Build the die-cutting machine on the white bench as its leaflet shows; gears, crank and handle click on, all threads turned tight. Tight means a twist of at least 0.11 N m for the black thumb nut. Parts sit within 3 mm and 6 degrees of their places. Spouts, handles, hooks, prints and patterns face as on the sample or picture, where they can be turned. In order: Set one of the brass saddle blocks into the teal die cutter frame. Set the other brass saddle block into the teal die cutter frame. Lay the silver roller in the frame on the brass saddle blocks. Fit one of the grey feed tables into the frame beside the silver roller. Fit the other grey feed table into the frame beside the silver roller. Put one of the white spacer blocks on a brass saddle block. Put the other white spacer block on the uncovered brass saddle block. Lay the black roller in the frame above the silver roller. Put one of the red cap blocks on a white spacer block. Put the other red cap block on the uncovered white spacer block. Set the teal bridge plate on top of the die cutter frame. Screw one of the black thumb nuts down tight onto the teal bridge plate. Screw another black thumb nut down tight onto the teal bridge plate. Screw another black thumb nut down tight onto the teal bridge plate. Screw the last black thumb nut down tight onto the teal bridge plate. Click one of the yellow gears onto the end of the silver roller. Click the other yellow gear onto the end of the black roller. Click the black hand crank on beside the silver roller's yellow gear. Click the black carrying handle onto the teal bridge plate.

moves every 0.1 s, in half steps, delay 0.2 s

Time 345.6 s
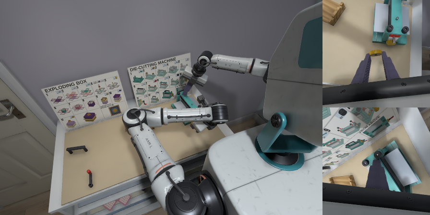C546 R525671435467594513588535467000e610605387 L536674380483585549583485554031e469618343

L520524546500516516500
L499518535500510509500
L494510519
hold
hold
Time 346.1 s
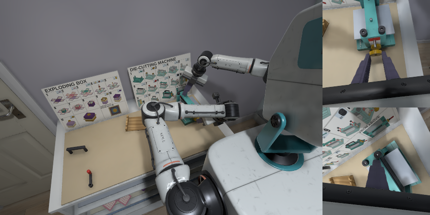C546 R525671435467594513588535467000e610605387 L544680391477582552591500541031e485617349

hold
L497502506
L493502513500498500500
L492502515
L496502514
L498500508
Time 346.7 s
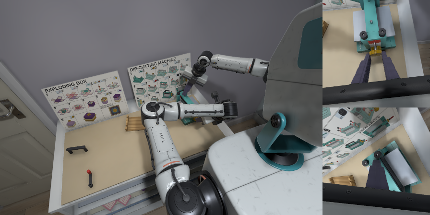C546 R525671435467594513588535467000e610605387 L543680393476582552591500541031e485617349

hold
hold
L502502495
L507502483
L508502485
L503500494
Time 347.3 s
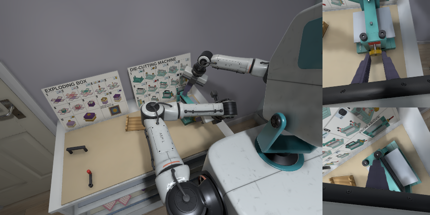C546 R525671435467594513588535467000e610605387 L543680394476582552591500542031e485617349

hold
hold
L498500508
L494500515
L492502515
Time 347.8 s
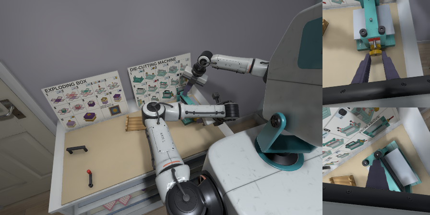C546 R525671435467594513588535467000e610605387 L544680392476582552591500541031e485617349

L493502513
L496500509
L497500506
L497502506500500500500
hold
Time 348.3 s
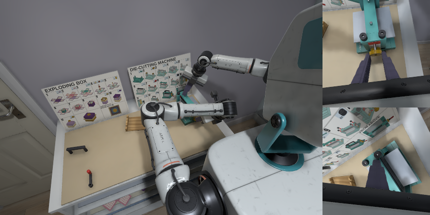C546 R525671435467594513588535467000e610605387 L543680394477582552591500541031e485617349

hold
R500514496 L492502515
R499516494 L487502526
R501518493 L482502535
R501520490 L489502522
R503522489 L492502518503500501500
L490502519
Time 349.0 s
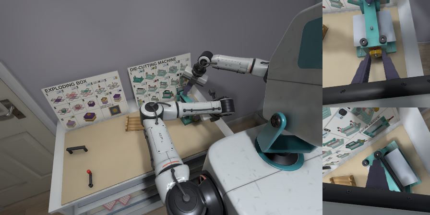C546 R525671435467593514587536467000e611605387 L541680398476582552591500541031e483617349

R502524487 L490502519
hold
hold
L489502522
R504526486 L487502523505500502500
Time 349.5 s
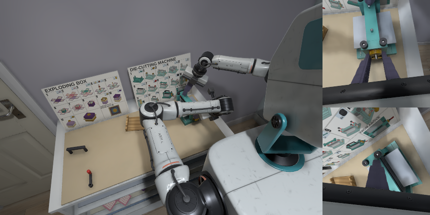C546 R525671435466593515587537467000e612605387 L541680399477582552591500541031e483617349

R503526485 L487502526
R505528484 L486502528
L485502531
R506530481 L483502532
L482502535508500502500
R506532481 L482502537
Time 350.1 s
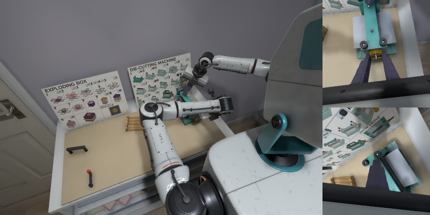C546 R525671435466593516587538467000e613605387 L541680399477583551591500541032e483617349

R506534478 L480502538
L479502541
hold
L479500541509498504500
hold
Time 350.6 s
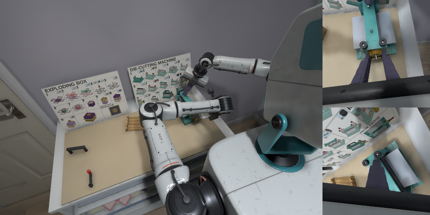C546 R525671435465592517586539467000e613605388 L541680399477583551591500540032e483617349

hold
R503528485 L485502526508498502500
R501522490 L492502514504498500500
R501518493 L496502505
R498514496 L499502498502498499500
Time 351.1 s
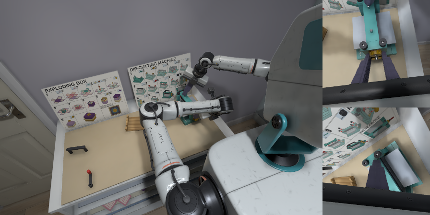C546 R525671435465593516586538467000e613605387 L541680399477582552591500541031e483617349

L502502495500498500500
L503502489
hold
hold
L499502498
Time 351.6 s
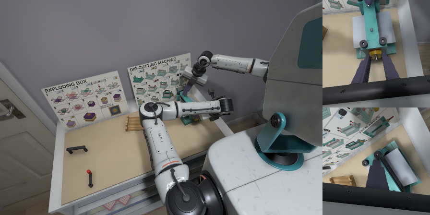C546 R525671435467594513587535467000e611605387 L541680399477582553591499541031e483617349

L497502504498498501513
L496502505
hold
hold
hold
hold
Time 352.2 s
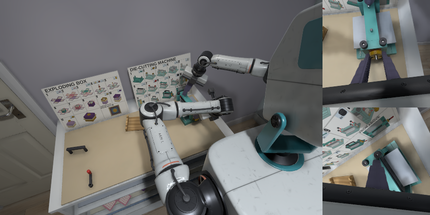C546 R525671435467594513588535467000e611605387 L541680399476582552591500541043e483617349

hold
hold
L508478485
L513454470499500498500
L505444463498492492500
L489448463496482484500e475474491
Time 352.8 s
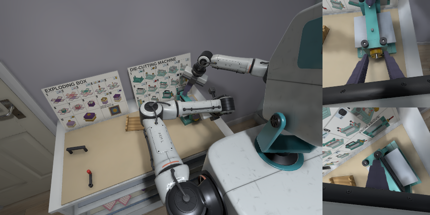C546 R525671435467594513588535467000e611605387 L542677397477582552591500541044e483616349

L470464462495476478500e451468481
L455478459492472477491e438478474
L448490458491470475500e435498469
L446496459492470477500e433506464
L443500458491468480500
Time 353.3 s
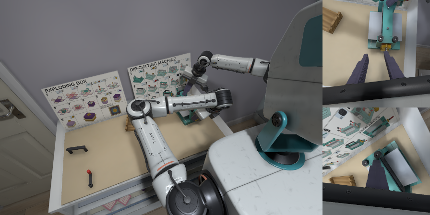C546 R525671435467594513588535467000e611605387 L535666386482588544580487559043e474609345

L442500461491468480500
L442504461491468480500
L442506461490466482500
L443504463491466484500
L441506464492466486500
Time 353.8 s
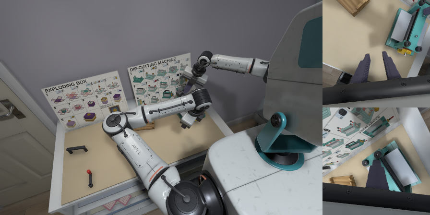C546 R525671435467594513588535467000e611605387 L519666374490594533555478580035e456613334

L441506462492464486500
L441506464495464487500
L441508464496464489500
L441508464496464489500
L440508465496462489500
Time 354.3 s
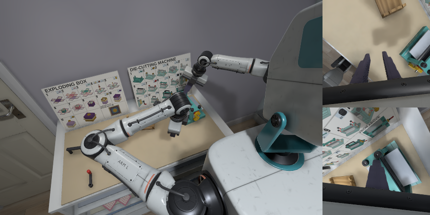C546 R525671435467594513588535467000e611605387 L503667364493597525522477595035e442616318

L439508467497462490500
L441510466498464492500
L441510466500462491500
L441510466502462492500
L439508467504464491500
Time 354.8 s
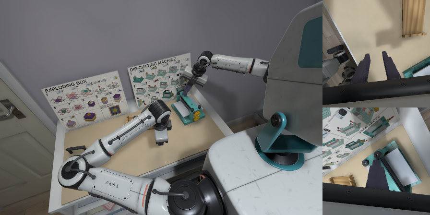C546 R525671435467594513588535467000e611605387 L487669354495598521485479597035e432618298

L440508469505464493500
L440510469507462492500
L440510469510462493500
L438510470510464493500
L438510470511466492500
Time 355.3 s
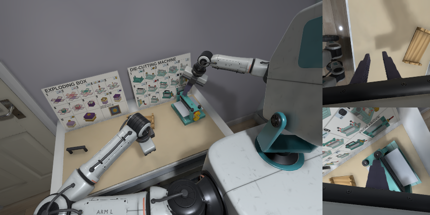C546 R525671435467594513588535467000e611605387 L470672345495597525450476584035e429617272

L441510471513466491500
L441510471515466490500
L439510472518466490500e543480404
L439510472519468489500
L440508473519470489500
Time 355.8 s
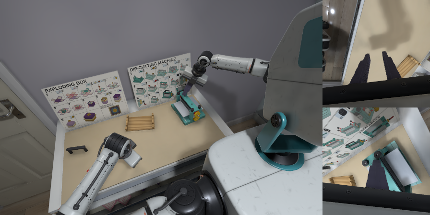C546 R525671435467594513588535467000e611605387 L454674337494594535424473559035e435610244

L437508473520470487500
L437508473522472486500
L440510473523472488500
L440510473525474487500
L438508474525476484500e543514458
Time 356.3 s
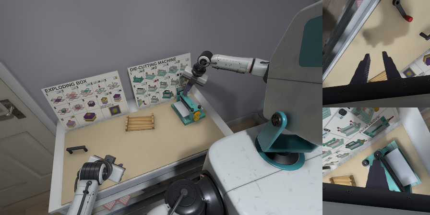C546 R525671435467594513588535467000e611605387 L437677329493586551408475530035e449606223

L437508473525476484500e538526466
L438508474525478484500e534538470
L440508473527478483500
L440508473527480483500
L441508475527484483500
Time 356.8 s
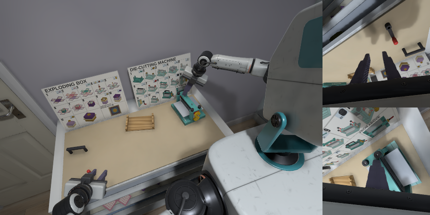C546 R525671435467594513588535467000e611605387 L420679322492572569401486503035e460611212

L453506480524488485500
L466504484517490489500
L482502492509494495500
L495502498
hold
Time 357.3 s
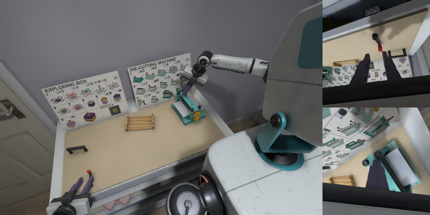C546 R525671435467594513588535467000e611605387 L407680316491557582401500489035e466626210

hold
L496520502497500499500
L495540503497502499500
L497550504498502501500
L499550503
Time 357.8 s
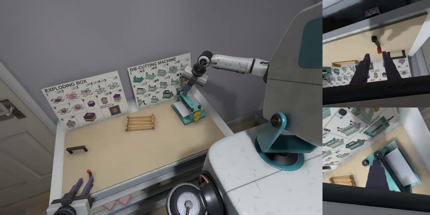C546 R525671435467594513588535467000e611605387 L407683316491557581401500489035e466628210

L500540500
L500526500
hold
L498504501
L500502500500500500465
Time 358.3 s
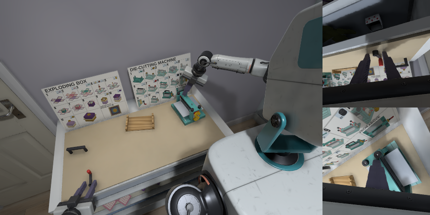C546 R525671435467594513588535467000e611605387 L407693316491558581401500489035e465633212

hold
hold
hold
hold
hold
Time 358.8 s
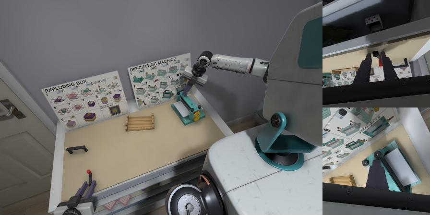C546 R525671435467594513588535467000e611605387 L407693316491557581401500489017e465633212

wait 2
L501480502495502503500
L505460502489504506500
L521454509483508511500
L537460514477512517500
L549470519473516517500
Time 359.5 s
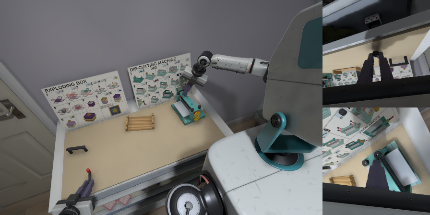C546 R525671435467594513588535467000e611605387 L407689316491560579400497491016e464628211

L555478522473518517500
L558482523473520517500
L558484523475522516500
L560488522475522516500e476474522
L560490522476524515500e471488527
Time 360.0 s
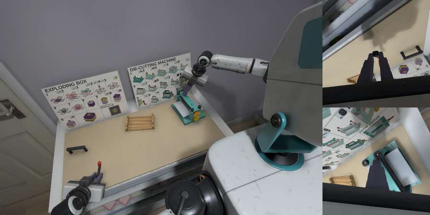C546 R525671435467594513588535467000e611605387 L421681321490576564402480508016e459608213

L558490523476524515500e465494533
L558492523477526512500
L561492524477528512500
L561492524479528511500
L561494524481530511500
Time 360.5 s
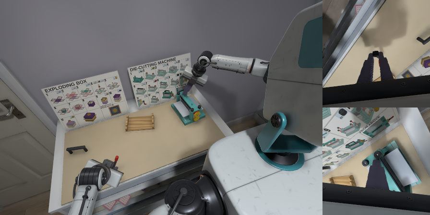C546 R525671435467594513588535467000e611605387 L437677327490588547411471536016e451604222

L562494526481530511500
L560494527481532511500
L560496527482532510500
L560496527486534508500
L560496527486534508500
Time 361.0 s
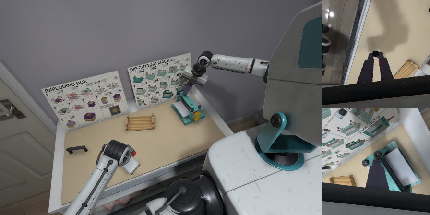C546 R525671435467594513588535467000e611605387 L454675333491594532429471564016e437608240

L560496527488534507500
L561496528490534507500e482526601
L561496528490536507500
L559496529490536507500
L559498529493536508500
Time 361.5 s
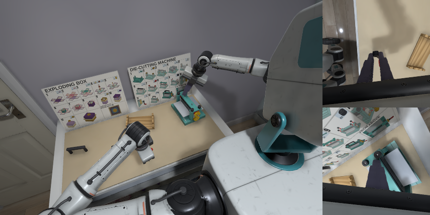C546 R525671435467594513588535467000e611605387 L471674340492597523456476586016e429617267

L560498531496536509500
L560498531498536508500
L560500531498536508500
L558500532498536508500
L558498532500536509500e535496581
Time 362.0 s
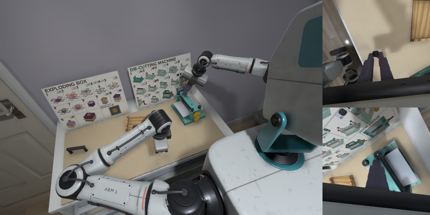C546 R525671435467594513588535467000e611605387 L488673348491598520490479597016e432622295

L558498532501534511500e539478579
L558500535501534511500e544470576
L558500535502536512500e545466571
L556500536502536512500e550464566
L556502536503534514500
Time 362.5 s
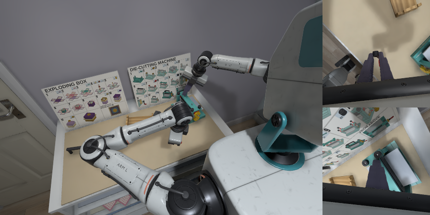C546 R525671435467594513588535467000e611605387 L504672357488597523525481595016e442619318

L556502536503532514500e560476561
L556502536502532517500e563460557
L556504536503532519500
L555504538503532519500
L553504539503532519500
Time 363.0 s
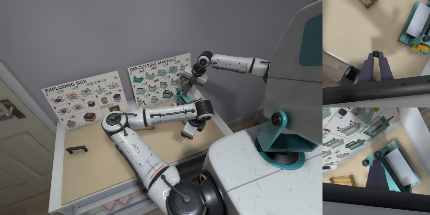C546 R525671435467594513588535467000e611605387 L520673366482594529556485582016e458610335

L552506540503530521500
L551506543503530523500
L549508544502528524500
L547512545502526524500
L541518546502526524500
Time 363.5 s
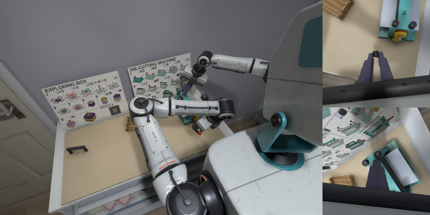C546 R525671435467594513588535467000e610605387 L535674377473588538579498561016e478607347

L531522549502526524500
L511520546501518518500
L495514537500510512500
L494508522
hold
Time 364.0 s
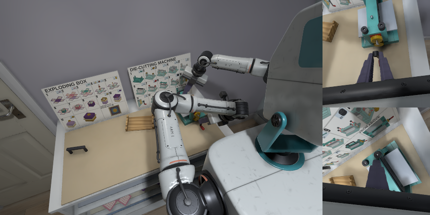C546 R525671435467594513588535467000e610605387 L544679389463581546589517542016e496607351

hold
L498500501500500500500
hold
L498502508
L496502514499500498500
L494502515
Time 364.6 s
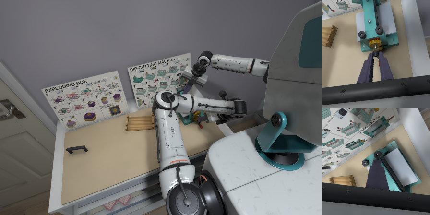C546 R525671435467594513588535467000e611605387 L543680392462580547589519541016e497607351

L493502513
L496502509
hold
hold
L502502495
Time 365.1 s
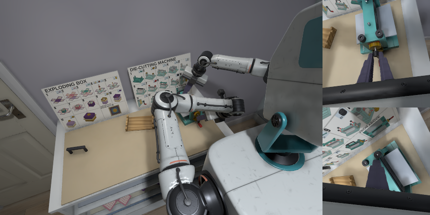C546 R525671435467594513588535467000e611605387 L543680394463581546590518540016e496607351

L508502485
L508502485
L502500495498500501500
L500500500
hold
